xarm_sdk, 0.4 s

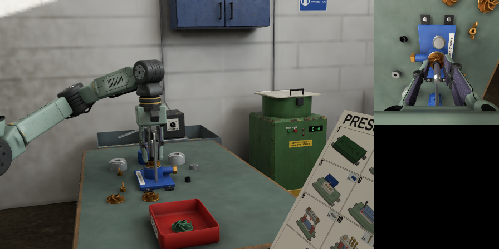R 695 -16 81, 0 0 -100, -100 -4 0, 32. Base. Camera 582 -1113 370, 19 96 -18, 98 -20 -3
arm.set_servo_cartesian([694.7, -16.3, 81.0, 179.8, 0.0, -87.9])
arm.set_gripper_position(226)
base.move(0.0, 0.0, 0.0)

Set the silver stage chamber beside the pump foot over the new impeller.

arm.set_servo_cartesian([694.8, -16.3, 111.2, 179.8, -0.1, -87.9])
base.move(-0.1, -0.1, 0.0)
